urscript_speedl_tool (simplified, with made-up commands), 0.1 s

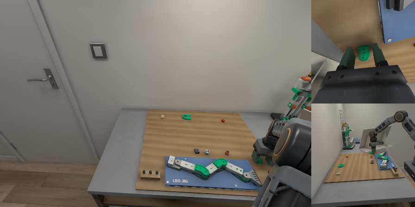R 496 585 391, 0 100 0, -97 1 23, 48. Base. Camera 622, 0 57 82, 100 0 0

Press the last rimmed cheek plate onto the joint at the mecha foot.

speedl(in_tool([0.006, -0.001, 0.053, 0.00, 0.00, 0.00]), a=5)
rq_move(124)
set_base([0.000, 0.000, 0.00])
